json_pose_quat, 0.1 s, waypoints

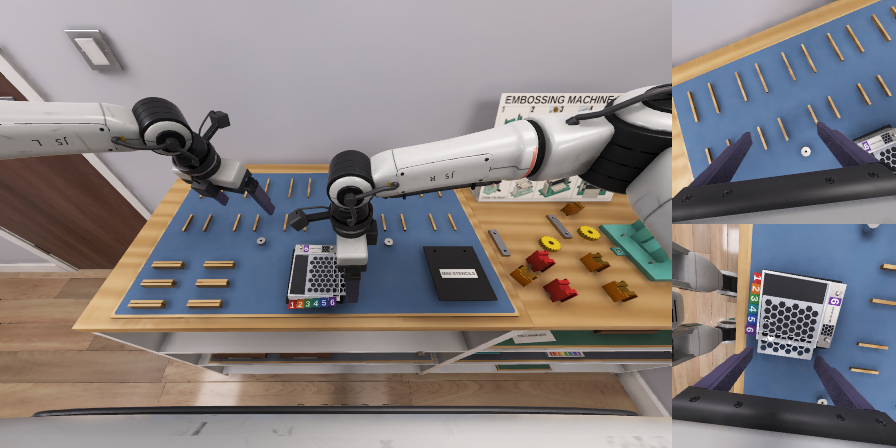R 388 -34 901, 0 -5 -100, 100 -1 0, 112. L 548 225 952, 33 -9 -94, -26 -97 0, 120. Base. Head 0 50. Camera 147 0 1353, 64 0 -77, 0 -100 0
{"right": {"position": [0.388, -0.034, 0.901], "rotation": [0.020, 0.710, 0.704, -0.018], "gripper": 0.112}, "left": {"position": [0.548, 0.225, 0.952], "rotation": [0.024, 0.976, -0.127, 0.173], "gripper": 0.120}, "base": [0.000, 0.000, 0.000], "head": [-0.001, 0.874]}

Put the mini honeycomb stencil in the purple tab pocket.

{"right": {"position": [0.388, -0.041, 0.904], "rotation": [0.025, 0.709, 0.704, -0.023]}, "left": {"position": [0.547, 0.225, 0.952], "rotation": [0.021, 0.976, -0.126, 0.176], "gripper": 0.121}, "head": [0.002, 0.873]}
